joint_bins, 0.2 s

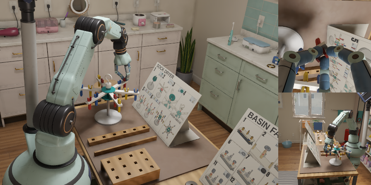R joints -46 39 73 -15 61 82, 464 419 206, 18 -6 -98, 86 -48 19, 9, tips 0 -13 147, 10 6 147, -12 7 147. Torso joints 320. Base. Camera -152 -908 910, 41 77 -48, 89 -44 6

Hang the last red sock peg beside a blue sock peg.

128 128 128 128 128 128 38 128 124 128 131 129 128 125 130 128 128 128 128 128
